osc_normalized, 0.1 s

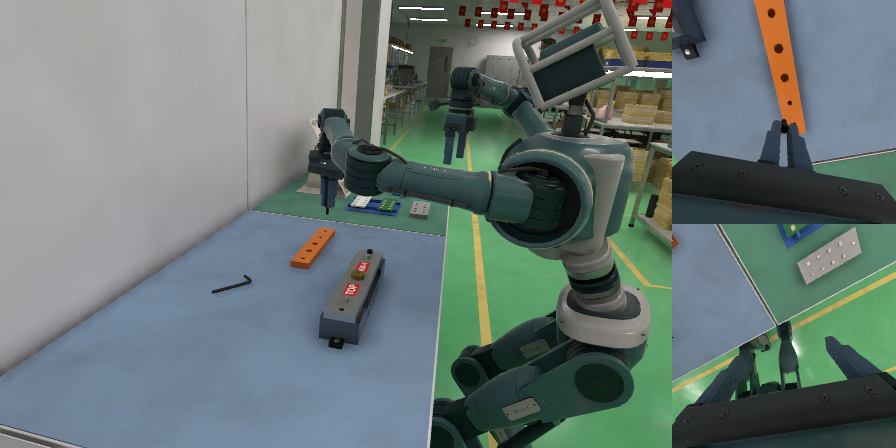R 317 -178 227, 0 0 -100, 0 -100 0, 110. L 554 104 114, 0 0 -100, 99 -17 0, 10. Base. Camera -30 1109 458, 46 -83 -33, -86 -50 5

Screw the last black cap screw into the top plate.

[0.000, 0.000, 0.000, 0.000, 0.000, 0.000, -1.00, -0.027, 0.039, 0.006, -0.001, -0.003, 0.261, 1.00, 0.000, 0.000, 0.000]
